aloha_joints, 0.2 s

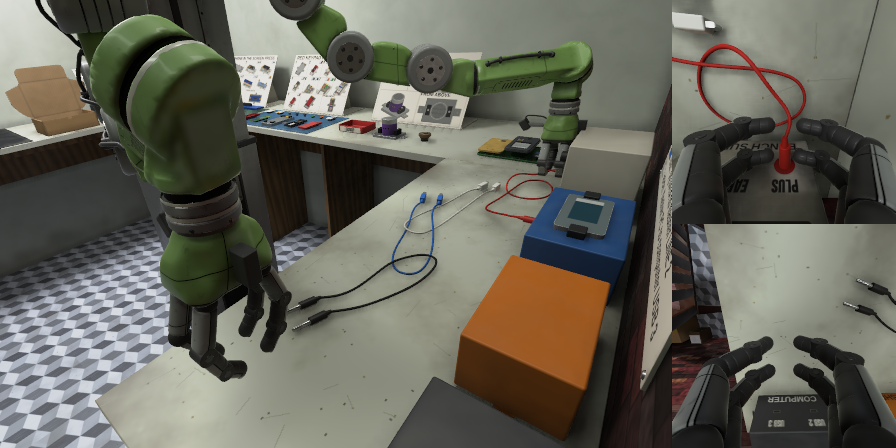R joints 18 -32 94 51 118 150 11, 436 -309 959, 0 0 -100, 0 100 0, 21, tips 18 -19 147, 18 19 147, -18 19 147, -18 -19 147. L joints 35 38 28 28 39 -111 -91, 574 533 884, 8 0 -100, 3 100 0, 20, tips 18 19 131, 18 -17 130, -18 -18 130, -18 18 130. Torso joints 728. Base. Camera 696 -442 1244, -57 66 -48, 78 63 -7
[0.619, 0.666, 0.495, 0.489, 0.675, -1.934, -1.589, 0.16, 0.018, 0.019, 0.131, 0.018, -0.017, 0.130, -0.018, -0.018, 0.130, -0.018, 0.018, 0.130, 0.307, -0.555, 1.635, 0.898, 2.068, 2.615, 0.188, 0.17, 0.018, -0.019, 0.147, 0.018, 0.019, 0.147, -0.018, 0.019, 0.147, -0.018, -0.019, 0.147, 0.728, 0.000, 0.000, 0.000]

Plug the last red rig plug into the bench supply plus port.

[0.623, 0.607, 0.576, 0.512, 0.709, -2.000, -1.557, 0.17, 0.018, 0.018, 0.130, 0.018, -0.018, 0.130, -0.018, -0.019, 0.131, -0.018, 0.019, 0.131, 0.309, -0.558, 1.635, 0.903, 2.068, 2.612, 0.188, 0.17, 0.018, -0.019, 0.147, 0.018, 0.019, 0.146, -0.018, 0.019, 0.146, -0.018, -0.019, 0.146, 0.728, 0.000, 0.000, 0.001]
